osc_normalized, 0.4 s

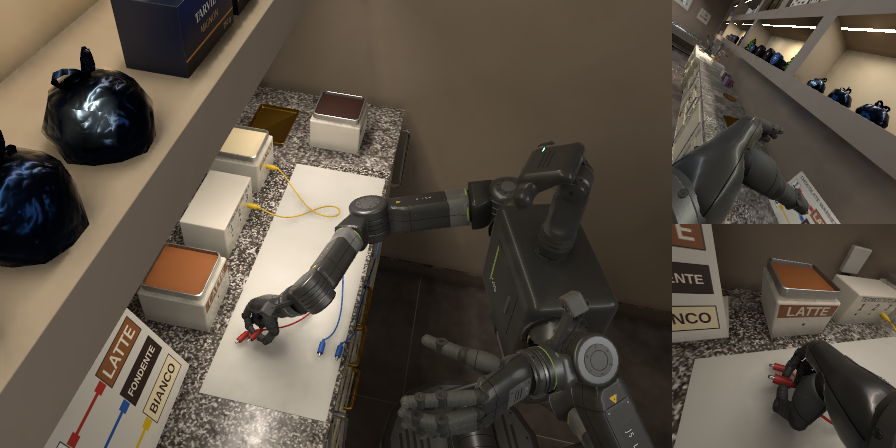R 622 22 935, 24 29 -93, 67 -74 -7, 2, tips 18 34 106, 18 58 108, 7 43 67, -10 40 60, -21 39 54. L 366 380 1397, 92 -35 -16, -38 -90 -21, 96, tips 15 12 123, 21 -106 124, 4 -106 125, -13 -107 122, -28 -104 102. Base. Camera 518 755 2046, -6 -70 -71, -100 4 4

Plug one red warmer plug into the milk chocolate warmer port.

[0.098, -0.210, 0.109, 0.301, 0.109, -0.583, 1.00, 0.000, 0.000, 0.000, 0.000, 0.000, 0.000, 0.000, 0.006, -0.010, 0.002, 0.004, -0.008, -0.003, 0.007, -0.004, 0.002, 0.000, -0.001, 0.000, 0.000, 0.000, -1.00, 0.000, 0.000, 0.000, 0.000, 0.000, 0.000, 0.000, 0.000, 0.000, 0.000, 0.000, 0.000, 0.000, 0.000, 0.000, 0.000, 0.000, 0.000]
